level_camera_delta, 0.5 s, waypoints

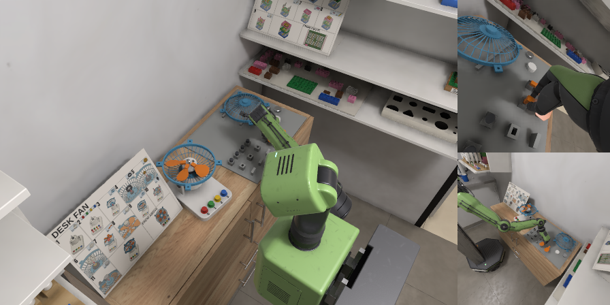R 177 1181 1174, 0 100 0, 58 0 81, 2, tips 15 34 124, 16 58 125, 6 44 70, -10 40 62. Base. Camera 2041, 1 74 67, 100 -1 0

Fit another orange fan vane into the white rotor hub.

R417432464493479501498t502516495i502484494m500500495r500501496 B500500500
